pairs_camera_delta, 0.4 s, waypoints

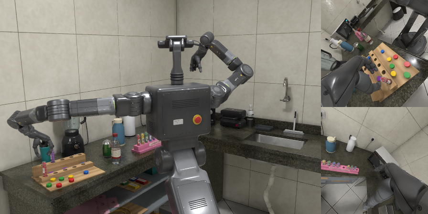R 230 -239 1926, 2 98 19, -39 -17 90, 96, tips 15 -12 123, 21 106 124, 4 106 125, -13 107 122, -28 104 102. L -605 243 1536, 1 98 20, -80 12 -59, 34, tips 15 -23 124, 24 -71 126, 6 -71 125, -10 -40 66, -22 -39 60. Base. Camera 681, -1 -98 -19

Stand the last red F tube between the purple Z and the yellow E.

R: position x=-4 y=-1 z=-3 rotation rx=+0.1 ry=-0.1 rz=-0.1 | L: position x=-2 y=+2 z=-2 rotation rx=-0.1 ry=+0.1 rz=-0.5 thumb thumb_x=+0 thumb_y=+0 thumb_z=+0 middle middle_x=+0 middle_y=-1 middle_z=+0 ring ring_x=+0 ring_y=-1 ring_z=-1 little little_x=+0 little_y=+0 little_z=+0 | base forward=+0 left=-1 turn_left=+0.0
